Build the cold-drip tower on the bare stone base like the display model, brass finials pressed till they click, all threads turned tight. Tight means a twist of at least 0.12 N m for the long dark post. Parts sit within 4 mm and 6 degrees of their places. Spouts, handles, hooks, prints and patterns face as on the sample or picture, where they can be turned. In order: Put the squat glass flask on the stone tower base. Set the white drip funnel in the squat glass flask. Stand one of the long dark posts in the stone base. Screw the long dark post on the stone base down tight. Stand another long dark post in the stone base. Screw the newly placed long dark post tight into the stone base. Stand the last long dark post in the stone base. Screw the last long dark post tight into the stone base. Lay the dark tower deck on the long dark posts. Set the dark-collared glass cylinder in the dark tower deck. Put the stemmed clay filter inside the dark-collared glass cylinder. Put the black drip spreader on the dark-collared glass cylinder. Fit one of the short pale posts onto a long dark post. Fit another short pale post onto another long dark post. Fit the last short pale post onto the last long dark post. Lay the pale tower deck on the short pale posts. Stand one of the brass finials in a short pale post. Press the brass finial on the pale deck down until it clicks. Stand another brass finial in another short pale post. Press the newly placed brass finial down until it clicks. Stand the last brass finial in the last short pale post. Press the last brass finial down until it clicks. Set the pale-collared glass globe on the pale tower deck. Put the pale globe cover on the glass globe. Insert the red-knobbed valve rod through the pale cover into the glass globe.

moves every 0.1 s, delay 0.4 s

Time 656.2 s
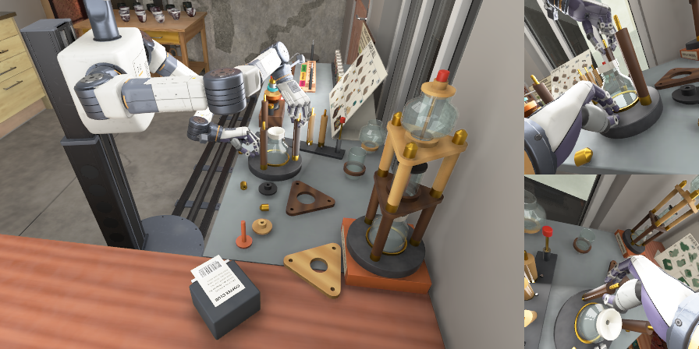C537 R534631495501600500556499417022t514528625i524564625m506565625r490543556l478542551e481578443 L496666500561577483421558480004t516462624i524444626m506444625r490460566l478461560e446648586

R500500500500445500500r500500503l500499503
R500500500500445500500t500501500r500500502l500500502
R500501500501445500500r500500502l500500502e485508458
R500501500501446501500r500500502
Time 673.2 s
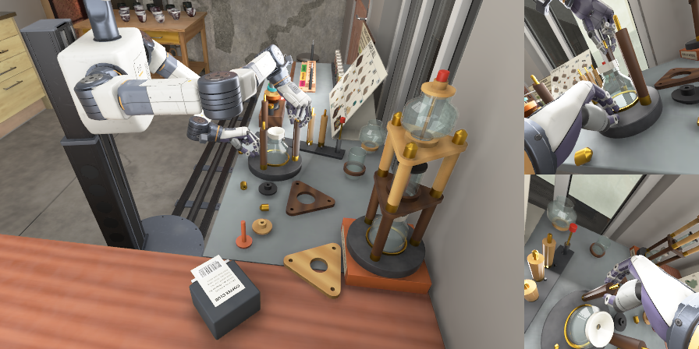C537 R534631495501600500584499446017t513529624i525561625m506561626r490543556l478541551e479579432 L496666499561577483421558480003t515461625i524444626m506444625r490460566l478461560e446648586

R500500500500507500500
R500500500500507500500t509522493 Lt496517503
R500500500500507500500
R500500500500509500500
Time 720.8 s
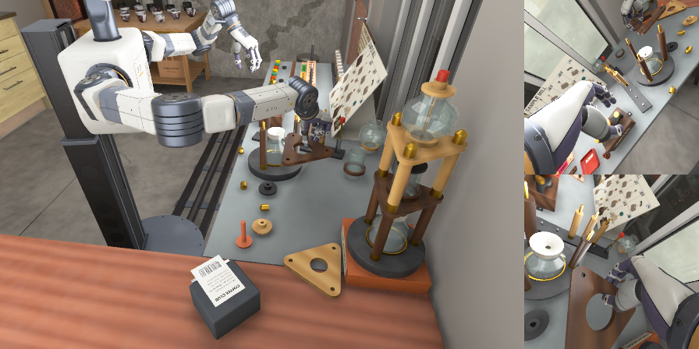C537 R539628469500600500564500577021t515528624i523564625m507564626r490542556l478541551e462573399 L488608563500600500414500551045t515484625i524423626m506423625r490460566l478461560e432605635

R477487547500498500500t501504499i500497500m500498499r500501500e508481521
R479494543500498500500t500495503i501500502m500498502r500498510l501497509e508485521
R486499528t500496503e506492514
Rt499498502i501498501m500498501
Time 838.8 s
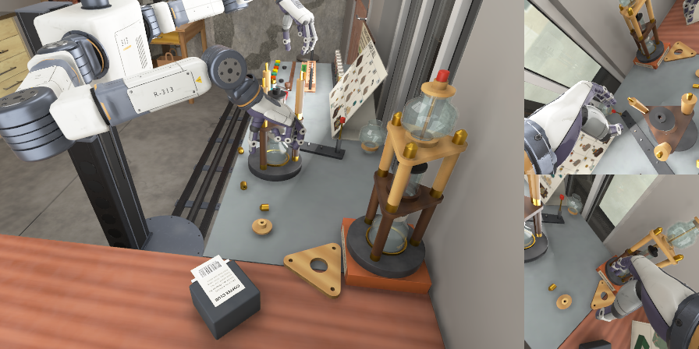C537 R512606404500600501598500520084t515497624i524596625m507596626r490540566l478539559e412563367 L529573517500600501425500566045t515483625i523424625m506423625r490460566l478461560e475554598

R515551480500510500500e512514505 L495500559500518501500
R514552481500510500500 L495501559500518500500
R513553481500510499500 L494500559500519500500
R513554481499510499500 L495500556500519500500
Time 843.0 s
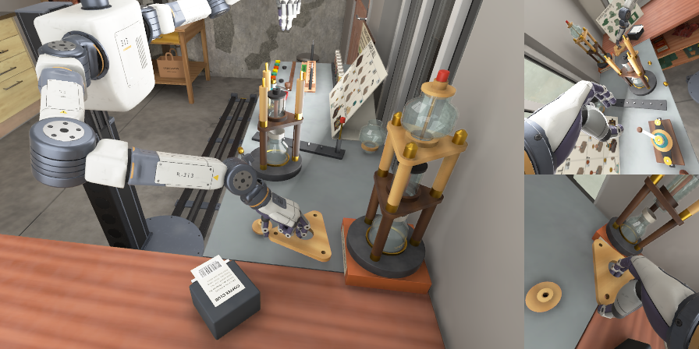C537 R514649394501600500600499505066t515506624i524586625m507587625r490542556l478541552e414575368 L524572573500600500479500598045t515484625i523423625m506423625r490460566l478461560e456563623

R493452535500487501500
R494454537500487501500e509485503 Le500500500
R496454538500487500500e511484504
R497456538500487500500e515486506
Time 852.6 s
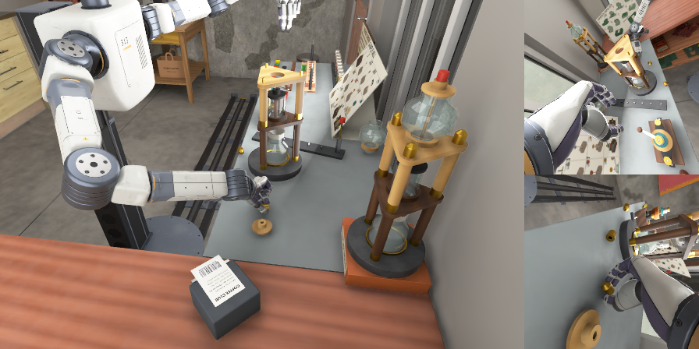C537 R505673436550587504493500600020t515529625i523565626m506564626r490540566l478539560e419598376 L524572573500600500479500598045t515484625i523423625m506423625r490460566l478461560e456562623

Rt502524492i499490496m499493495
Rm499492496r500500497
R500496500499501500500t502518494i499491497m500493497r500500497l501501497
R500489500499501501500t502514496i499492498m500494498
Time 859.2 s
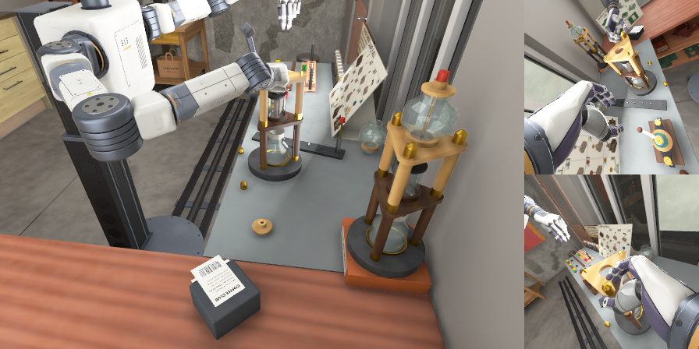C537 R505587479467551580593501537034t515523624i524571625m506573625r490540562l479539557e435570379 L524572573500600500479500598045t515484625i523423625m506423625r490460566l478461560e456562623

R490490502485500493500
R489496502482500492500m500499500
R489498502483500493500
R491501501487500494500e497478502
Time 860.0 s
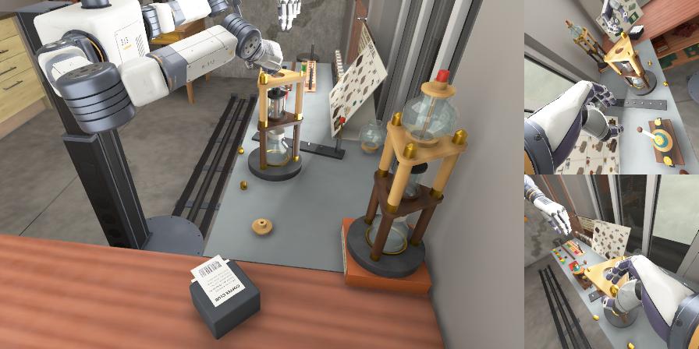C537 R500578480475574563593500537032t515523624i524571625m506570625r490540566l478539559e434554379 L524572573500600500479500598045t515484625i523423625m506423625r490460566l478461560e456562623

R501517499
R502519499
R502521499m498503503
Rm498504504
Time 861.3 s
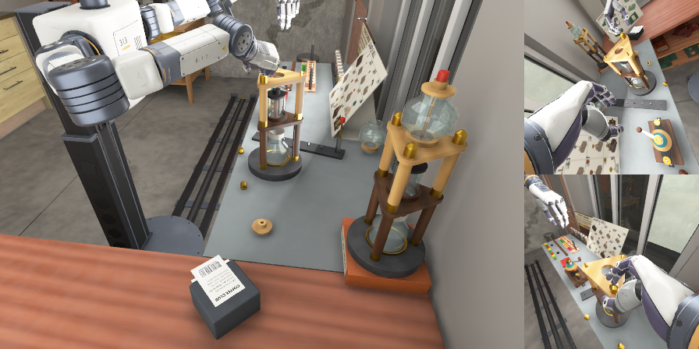C537 R500580480479576561593496537032t515523624i524571625m508569625r490540566l478539559e433554379 L523572573500600500479500598045t515484625i523423625m506423625r490460566l478461560e456562623

R484495505493501498500t500498500i500502500m501500498e495481501
R472506511489502496500m503498496
R465518518486503495500m504497496
R465530525485503495500m502498498
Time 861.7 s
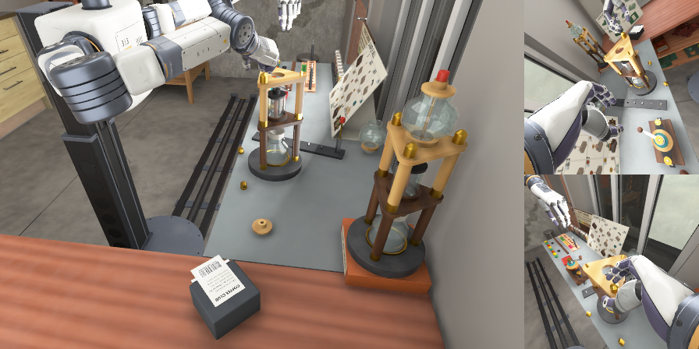C537 R499577480477577559593500537035t515523624i524571625m502576630r490540566l478539559e433551380 L524572573500600500479500598045t515484625i523423625m506423625r490460566l478461560e456562623

R470539530485503495500
R479544532485503495500
R486547534485503495500
R493548534485503495500e543493552
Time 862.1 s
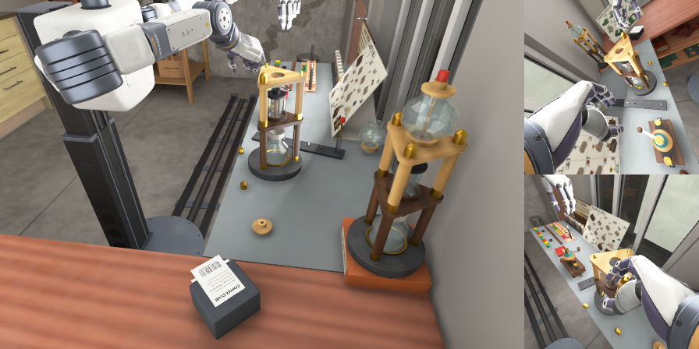C537 R486583486484588545594500533036t515521624i524573625m506573625r490540566l478539559e432542382 L524572572500600500479500598045t515484625i523423625m506423625r490460566l478461560e456562623

R497549533486503495500e543499559
R501550532485504495500e542505564
R504550531486504496500e537512566
R506550530487503496500
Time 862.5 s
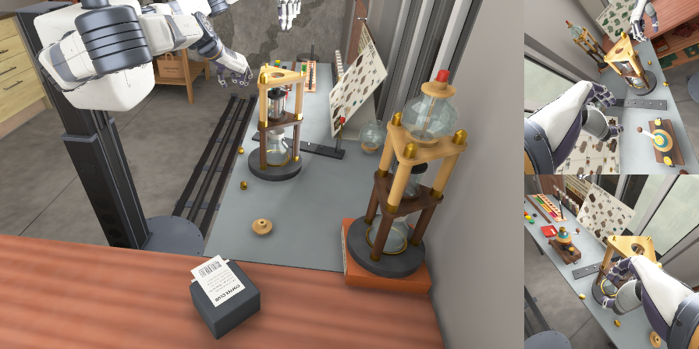C537 R480602498492596526595500530036t515521624i524573625m506573625r490540566l478539559e447538398 L524572573500600500479500598045t515484625i523423625m506423625r490460566l478461560e456562623

R508552528488502497500
R508553523492502498500
R508555518497501499500e515549528
R504556510e510560509
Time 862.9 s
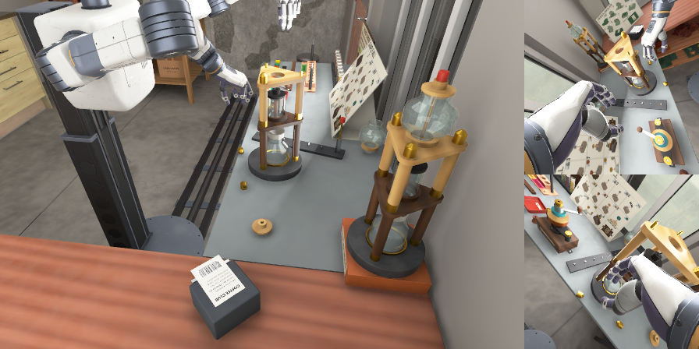C537 R482623510498600507597500525036t515521624i524573625m506573625r490540566l478539559e462542423 L524572573500600500479500598045t515484625i523423625m506423625r490460566l478461560e456562623

R499557502e504570496 Le500501500
R496552497e498568490
R496544496e494556490
R497532497e493541493
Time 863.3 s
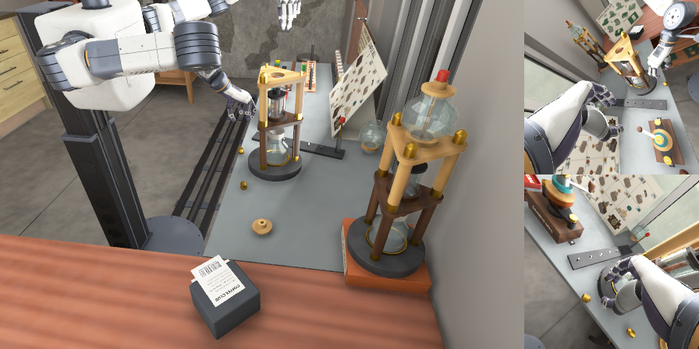C537 R485644518500600500597500524036t515521624i524573625m506573625r490540566l478539559e469560436 L524572573500600500479500598045t515484625i523423625m506423625r490460566l478461560e456562623

R498520499e494527495
R500510499
hold
R500501500
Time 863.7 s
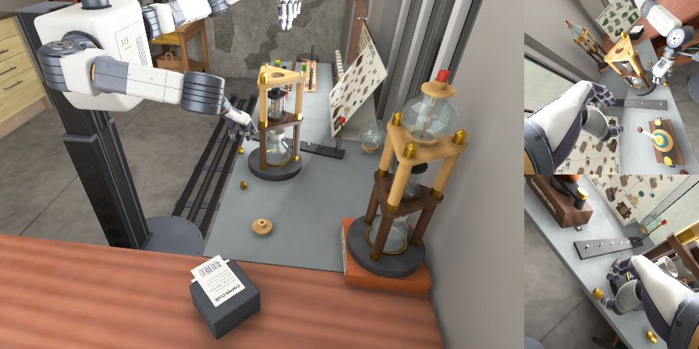C537 R483662517500600500597500524036t515521624i524573625m506573625r490540566l478539559e467583433 L524572573500600500479500598045t515484625i523423625m506423625r490460566l478461560e456562623

hold
hold
R500503500
R500508500
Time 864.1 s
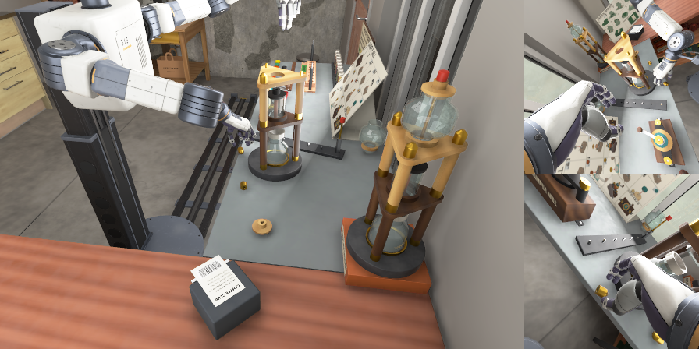C537 R483665516500600500597500524036t515521624i524573625m506573625r490540566l478539559e466586433 L524572573500600500479500598045t515484625i523423625m506423625r490460566l478461560e456562623

R500514500
R500518500t500505500i500495500m500495500
R500516500
R500512500i500495500m500495500e497511500
R500506500t500504500i500495500m500495500e497509499
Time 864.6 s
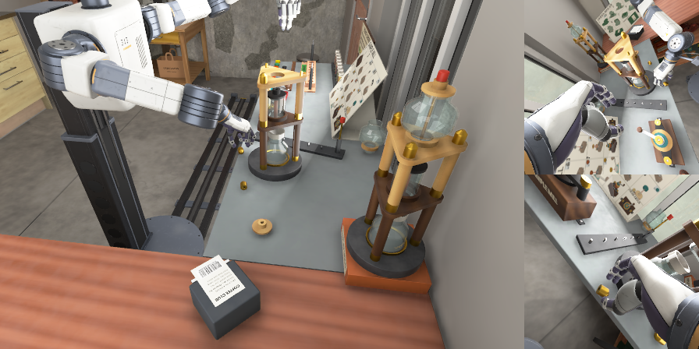C537 R483669516500600500597500524036t515521624i524573625m506573625r490540566l478539559e466588433 L524572573500600500479500598045t515484625i523423625m506423625r490460566l478461560e456562623

Ri500495500m500495500
Rt500504500i500495500m500495500
Rt500504500i500495500m500495500
Rt501500500i500499500m500499500
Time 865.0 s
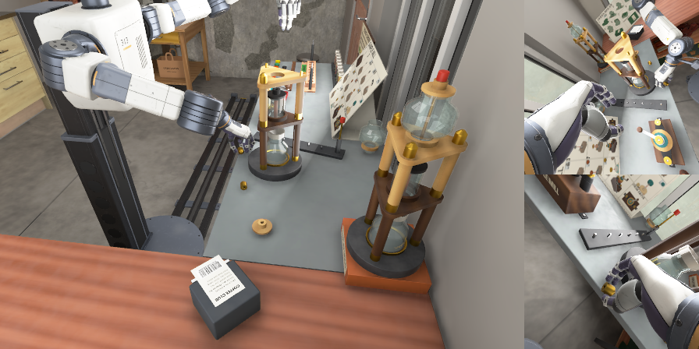C537 R483673516500600500597500524025t515526624i524567625m506567625r490540566l478539559e464593433 L524572573500600500479500598045t515484625i523423625m506423625r490460566l478461560e456562623

Rt501508498i499496499m500497499r500500499l501501499
Rt502517495i498493498m500494497r500500497l501501498
Rt502522492i498490496m500491495l501500497
Rt502521493r500500497l501500497
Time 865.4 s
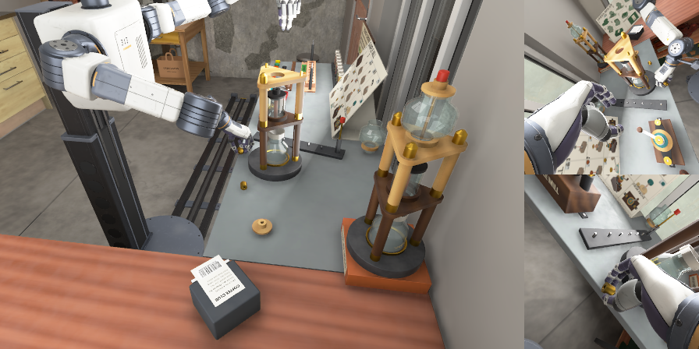C537 R483673516500600500597500524021t515527625i524563626m506563626r490540566l478539559e464593433 L524572573500600500479500598045t515484625i523423625m506423625r490460566l478461560e456562623

R500496500t502521493i499488496m499489496r500500497
R500489500499499500500m499490497r500500497l500500498
R500476501495497498500r500500497l500500498
R501461502490494497500e510468510
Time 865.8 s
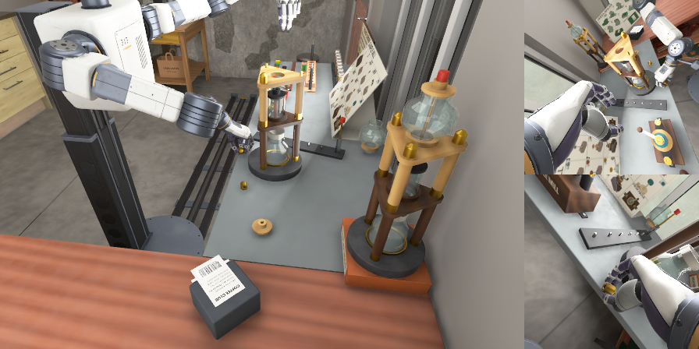C537 R483673516500600500597500524017t515530624i523562625m506562624r490540562l479539556e464593433 L524572573500600500479500598045t515484625i523423625m506423625r490460566l478461560e456562623

R501449503487492496500i498490497r500501497l500501498e512456515
R502443503485491495500e510452517
R502443503484491494500e507452517
R503442503485490494500r499501498l500501498e503453516 Le499497501
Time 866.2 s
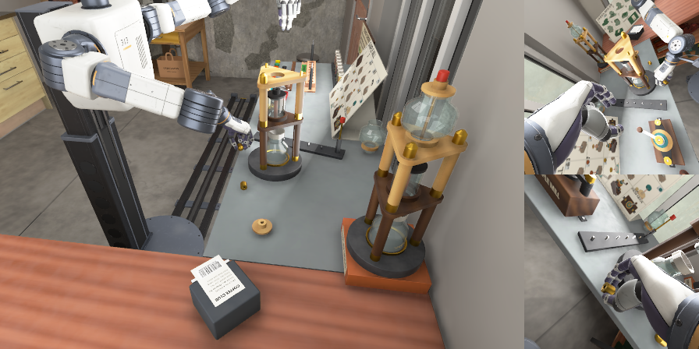C537 R483665516502600494596500528017t515529624i524561625m506561625r490540560l479539554e466587434 L524572572500600500479500598045t515484625i523423625m506423625r490460566l478461560e456562623

R504442501485490494500e501462510
R504443501485491493500e500480506
R504445500485491492500t501522493r500502499l500501500e500489503
R505443499486491492500e499490504
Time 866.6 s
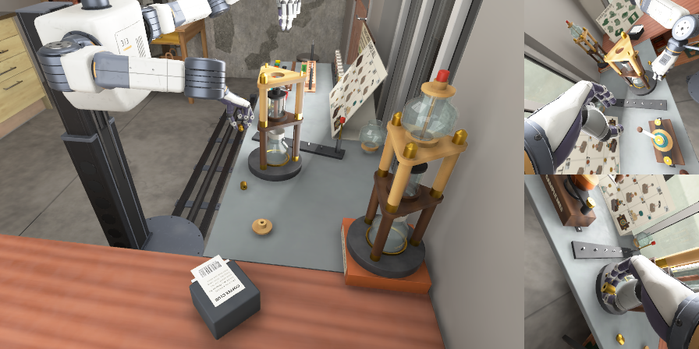C537 R485638517513595472591500542017t515529624i524562625m506561625r490541557l478541552e469568441 L524572573500600500479500598045t515484625i523423625m506423625r490460566l478461560e456562623

R506443498487491492500e498478502
R506444498487491491500e496467503
R506444497487491491500
R506444496487491490500e489452501
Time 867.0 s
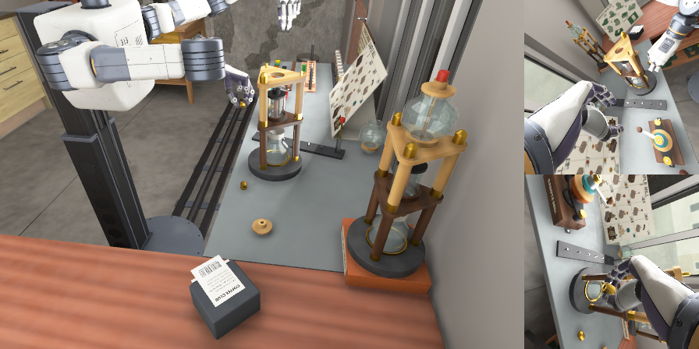C537 R487618516526587458586500552017t515530624i524561625m506561625r490543556l478542551e469560443 L524572573500600500479500598045t515484625i523423625m506423625r490460566l478461560e456562623

R507445494487491490500e486452498
R508444493488491489500e485457493
R509445491488491489500e485464489
R509447488489491489500e484468484
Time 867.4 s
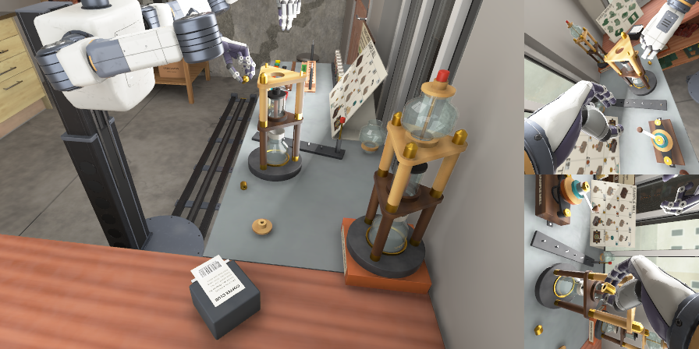C537 R490595514542575448578500562017t514530624i524561625m506562625r490543556l478542551e467545444 L524572573500600500479500598045t515484625i523423625m506423625r490460566l478461560e456562623

R510448486489491489500e483471480
R512450484490491488500e483476476
R513456482490491488500e484481474
R514466482492492490500e487487473
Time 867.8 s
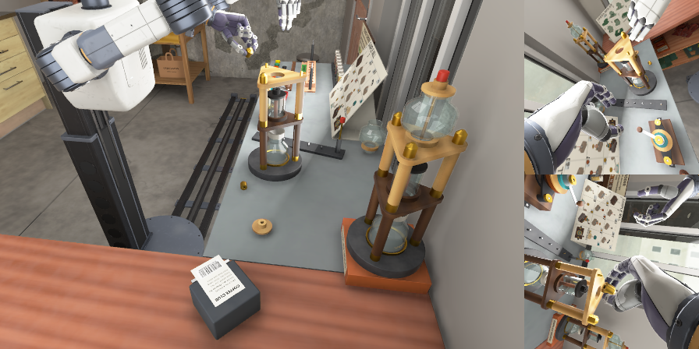C537 R494572511559557443570500572017t514530624i524561625m506562625r490543556l478542551e460529440 L524572573500600500479500598045t515484625i523423625m506423625r490460566l478461560e456562623

R514484485493494492500e495500479
R514501492495494492500e503510486
R512521503494493491500
R510534514493492489500
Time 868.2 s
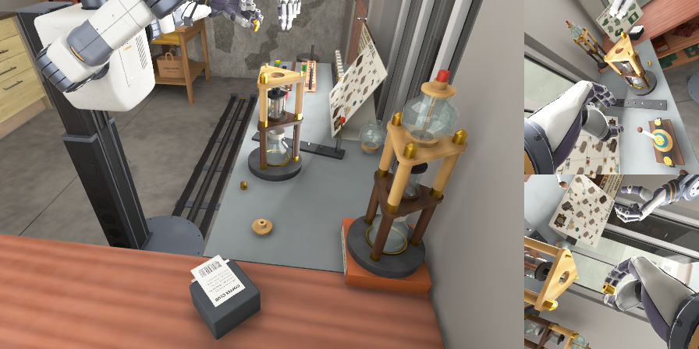C537 R499554504573540445560500580017t514530624i524561625m506562625r490543556l478542551e454522430 L524572573500600500479500598045t515484625i523423625m506423625r490460566l478461560e456562623

R507544523492491487500
R504547526492490485500
R502546521493491486500e514521527
R501544514494492488500e512520523
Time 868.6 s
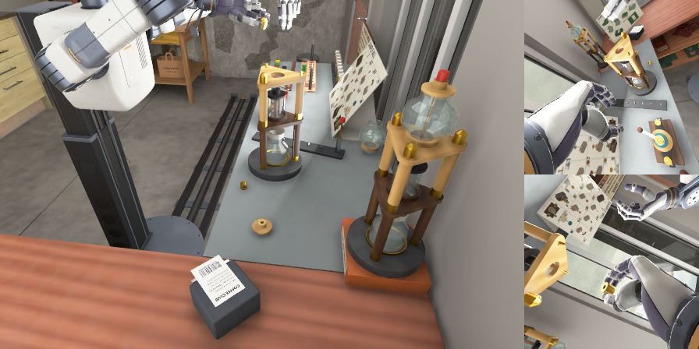C537 R504559504582525449553500585017t514530624i524561625m506562625r490543556l478542551e457526428 L524572572500600500479500598045t515484625i523423625m506423625r490460566l478461560e456562623

R500534506496494491500e508516515
R500524502
R500513500
hold
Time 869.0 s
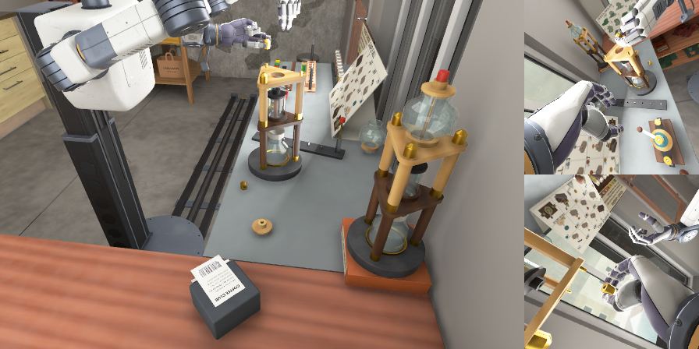C537 R506576513591504458542500591017t514530624i524561625m506562625r490543556l478542551e463535439 L524572573500600500479500598045t515484625i523423625m506423625r490460566l478461560e456562623

hold
hold
R500500501
R500502502501500499500
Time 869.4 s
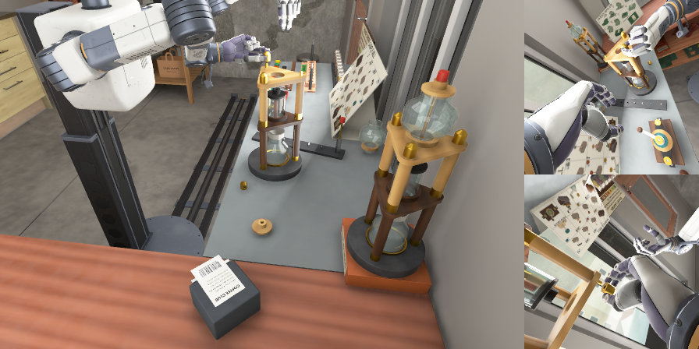C537 R506583514592500461539500592017t514530624i524561625m506562625r490543556l478542551e464539441 L524572573500600500479500598045t515484625i523423625m506423625r490460566l478461560e456562623

R500505503
R500506502
R500506500
R500506499
R500506499500500499500
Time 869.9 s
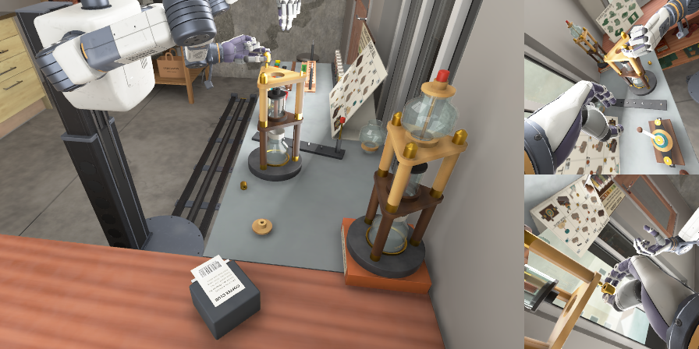C537 R506584515592499461539499592017t514530624i524561625m506562625r490543556l478542551e465540442 L524572573500600500479500598045t515484625i523423625m506423625r490460566l478461560e456562623

R501506500501500498500e503510501
R501506500501500498500e503511500
Re502508499
hold
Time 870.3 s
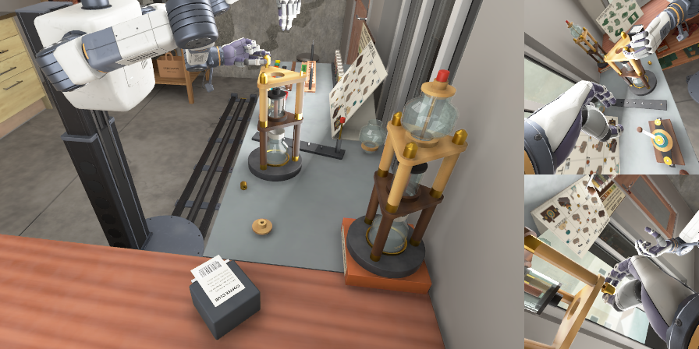C537 R506586514592499461539499592017t514530624i524561625m506562625r490543556l478542551e466542442 L524572573500600500479500598045t515484625i523423625m506423625r490460566l478461560e456562623

hold
Rt502519494i499492497m500492496
Rt501508498i499496499m500497499
Rt500499500i500501500m500501500
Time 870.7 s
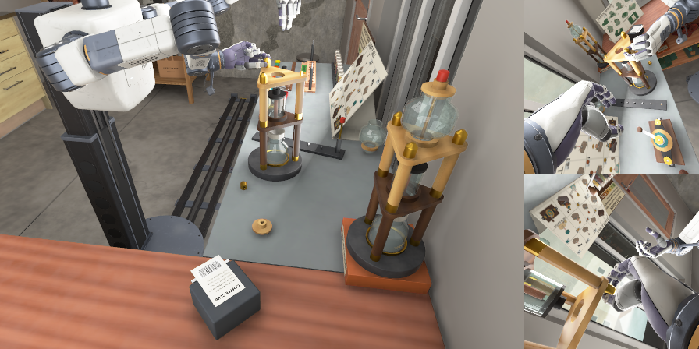C537 R506588514592498461539497592017t514530624i524561625m506562625r490543556l478542551e466545442 L524572573500600500479500598045t515484625i523423625m506423625r490460566l478461560e456562623

Rt500497500i500503500m500503500
Rt500496500i500505500m500505500
Rt500494500i500509500m500508500r500498504l501498502
Rt500496500i500509500l500499503
Ri500504500r500498507l501498505
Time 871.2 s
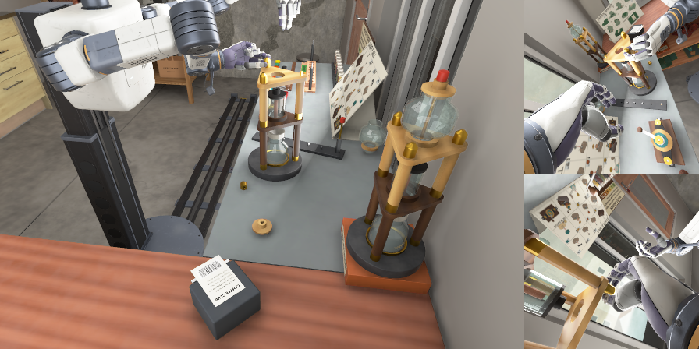C537 R506588514592498461539497592020t515528625i524562625m506563625r490543556l478542551e466545442 L524572573500600500479500598045t515484625i523423625m506423625r490460566l478461560e456562623

Rm500501500l500499504
R500495500t501500500
R500489500i500499500r500500502l500500502
R500481499r500500502
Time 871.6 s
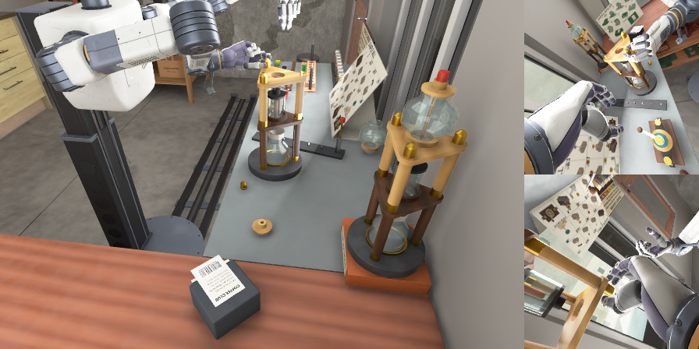C537 R506588514592498461539497592034t514522624i524572625m506571625r490541559l478541554e466545442 L524572573500600500479500598045t515484625i523423625m506423625r490460566l478461560e456562623

R499476498500500501500r500500502l501500502
R499478497503500506500r500500502
R500487496505500513500e494489483
R501494496507500517500
